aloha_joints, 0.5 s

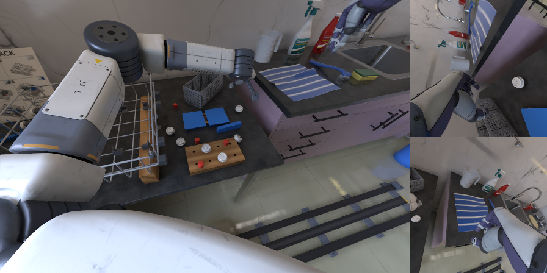R joints 101 33 -64 73 65 -94 36, 675 -212 350, 0 0 -100, 100 -2 0, 5, tips 15 33 124, 15 61 125, 6 44 74, -10 40 66, -21 39 59. L joints 103 17 -108 82 50 -58 32, 718 47 158, 43 44 -79, -76 64 -6, 33, tips 15 -14 125, 15 -80 125, 7 -43 74, -10 -40 66, -21 -39 59. Torso joints 568. Base. Camera 122 21 513, 59 17 -79, 28 -96 0
[1.799, 0.291, -1.893, 1.425, 0.875, -1.007, 0.555, 0.35, 0.015, -0.014, 0.125, 0.015, -0.080, 0.125, 0.007, -0.043, 0.074, -0.010, -0.040, 0.066, -0.021, -0.039, 0.059, 1.759, 0.569, -1.123, 1.280, 1.139, -1.636, 0.626, 0.05, 0.015, 0.033, 0.124, 0.015, 0.061, 0.125, 0.006, 0.044, 0.074, -0.010, 0.040, 0.066, -0.021, 0.039, 0.059, 0.568, 0.000, 0.000, 0.000]

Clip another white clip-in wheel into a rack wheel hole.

[1.710, 0.136, -1.966, 1.339, 0.705, -1.047, 0.580, 0.35, 0.015, -0.013, 0.125, 0.015, -0.080, 0.125, 0.007, -0.043, 0.074, -0.010, -0.040, 0.066, -0.021, -0.039, 0.059, 1.758, 0.569, -1.123, 1.282, 1.139, -1.635, 0.627, 0.05, 0.015, 0.033, 0.125, 0.015, 0.061, 0.125, 0.006, 0.044, 0.074, -0.010, 0.040, 0.066, -0.021, 0.039, 0.060, 0.568, 0.000, 0.000, 0.000]
